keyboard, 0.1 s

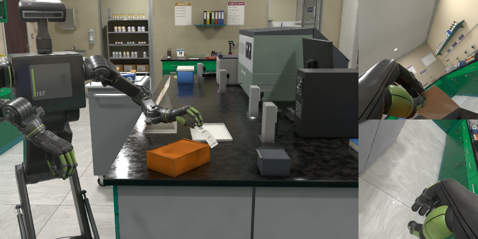R -357 436 1069, 1 100 1, 100 -1 -6, 17, tips 15 31 124, 21 62 125, 4 63 125, -13 63 121, -27 66 109. L 74 418 1533, 75 53 -39, -45 85 28, 0, tips 15 -42 123, 20 -53 124, 4 -52 124, -12 -48 121, -28 -51 109. Base. Camera 600, 0 25 97, 100 1 0

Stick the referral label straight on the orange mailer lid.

L> a19 r2 w6 e2
